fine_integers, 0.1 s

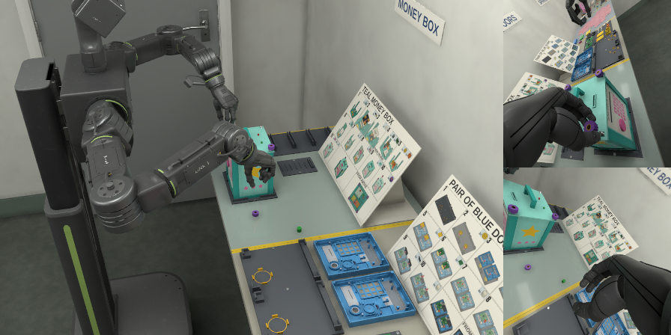R 433 -329 258, 0 0 -100, 88 48 0, 22, tips 13 21 105, 20 56 105, 5 56 105, -8 34 55, -18 33 50. L 410 65 212, 1 0 -100, -50 86 0, 14, tips 13 -26 105, 20 -51 105, 5 -53 106, -8 -36 47, -18 -35 43. Base. Camera 198 -1426 1092, 16 80 -58, 98 -21 -2
43292,-32912,25834,-16020,-26974,-22,2230,1275,2144,10463,1951,5619,10511,535,5649,10518,-802,3401,5517,-1823,3300,5006,41029,6458,21220,-8195,30261,6,1354,1318,-2586,10478,1969,-5126,10546,539,-5273,10568,-849,-3602,4664,-1837,-3543,4272,0,0,0

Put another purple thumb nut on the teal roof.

43274,-32883,25859,-16024,-26977,-21,2225,1281,2118,10463,1953,5615,10513,533,5654,10515,-806,3339,5521,-1812,3301,5016,41020,6468,21199,-8208,30263,24,0,1386,-3709,10170,1877,-4569,10399,523,-4654,10347,-897,-3547,4699,-1805,-3549,4288,3,-1,2
